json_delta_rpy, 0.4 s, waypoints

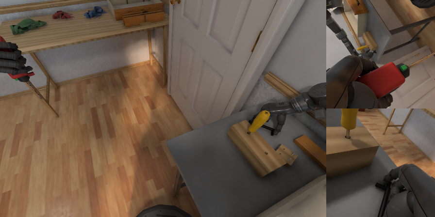R 493 -380 14, -24 13 -96, 41 91 2, 57, tips 16 -6 124, 15 89 126, 7 44 68, -10 40 60, -21 39 55. L 463 464 313, 74 -37 -56, 57 78 24, 15, tips 21 -32 123, 24 -74 126, 5 -49 112, -10 -37 102, -21 -40 100. Base. Head 5 48. Camera 89 8 582, 64 6 -77, 9 -100 0

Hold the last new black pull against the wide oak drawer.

{"right": {"position": {"x": -0.1, "y": -0.2, "z": 3.4}, "rotation": {"roll": 1.0, "pitch": -0.3, "yaw": 0.1}, "grip": 0.45, "thumb": {"thumb_x": 1.0, "thumb_y": 32.0, "thumb_z": 1.0}, "index": {"index_x": 2.0, "index_y": -26.0, "index_z": -2.0}, "middle": {"middle_x": 0.0, "middle_y": 0.0, "middle_z": -4.0}, "ring": {"ring_x": 0.0, "ring_y": 1.0, "ring_z": -2.9}, "little": {"little_x": 0.0, "little_y": 1.0, "little_z": -2.0}}, "left": {"position": {"x": -0.2, "y": -0.1, "z": 0.8}, "rotation": {"roll": 0.1, "pitch": 0.1, "yaw": 0.0}, "grip": 0.01, "thumb": {"thumb_x": -2.0, "thumb_y": -23.7, "thumb_z": -8.7}, "index": {"index_x": -1.0, "index_y": 10.7, "index_z": -1.0}, "middle": {"middle_x": 0.1, "middle_y": 6.2, "middle_z": -4.7}, "ring": {"ring_x": 0.1, "ring_y": 5.5, "ring_z": -7.3}, "little": {"little_x": 1.3, "little_y": 1.1, "little_z": -0.8}}, "base": {"forward": 0.1, "left": -0.1, "turn_left": 0.0}}
